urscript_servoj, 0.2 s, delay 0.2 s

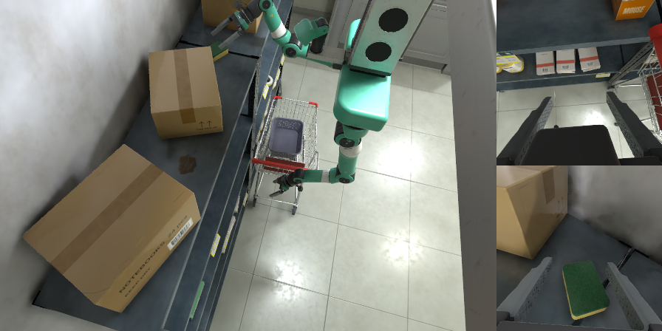R joints 0 87 63 -147 95 -19, 616 -68 1708, 67 54 -50, 63 -78 0, 80. L joints 0 -20 84 0 -35 0, 238 200 984, 48 0 -88, 0 -100 0, 80. Torso joints 632. Base. Camera 215 1031 2661, 10 -49 -87, -97 -26 3
servoj([0.0026, 1.5154, 1.0910, -2.5607, 1.6591, -0.3283]) # right
rq_move(0) # right
servoj([0.0001, -0.3549, 1.4613, 0.0002, -0.6063, -0.0003]) # left
rq_move(0) # left
set_torso([0.632])
set_base([0.000, 0.000, 0.0000])

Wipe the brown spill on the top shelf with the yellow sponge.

servoj([-0.0012, 1.6196, 0.7440, -2.5559, 1.5590, -0.4941]) # right
